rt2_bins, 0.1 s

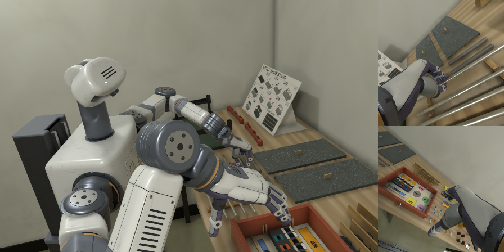R 411 -325 1184, 5 3 -100, 95 29 6, 96, tips 15 -12 123, 21 106 124, 4 106 125, -13 107 122, -28 104 102. L 462 331 873, -1 2 -100, -97 -24 0, 7, tips 15 -36 124, 24 -58 125, 6 -58 125, -10 -40 59, -21 -40 54. Base. Camera 378 -747 1572, -10 90 -42, 99 5 -11

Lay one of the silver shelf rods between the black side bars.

0 128 128 128 128 128 128 0 128 128 128 128 128 128 128 128 128 128 128 128 128 128 128 125 142 139 130 129 128 255 128 128 128 128 128 128 128 128 128 128 128 128 128 128 128 128 128 128
